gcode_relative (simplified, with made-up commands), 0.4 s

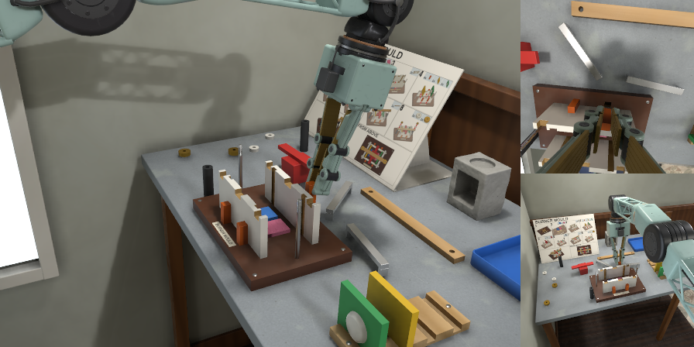R 1046 17 116, -27 1 -96, -3 -100 0, 15. Base. Camera 580 -729 571, 37 81 -45, 91 -41 0

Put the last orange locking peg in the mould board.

G91 G1 X-0.4 Y-0.2 Z-20.0 A0.2 B-0.2 C1.9 S0.0
